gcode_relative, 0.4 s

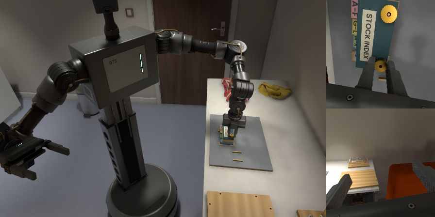R 433 -450 1304, 87 49 -7, 49 -83 27, 110. L 494 356 924, 0 0 -100, 82 57 -1, 21. Base. Camera 974 -445 1778, -64 48 -60, 64 77 -7

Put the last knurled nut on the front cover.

T2 G91 G1 X0.2 Y0.0 Z-1.4 A0.1 B-0.1 C-11.5 S10.6
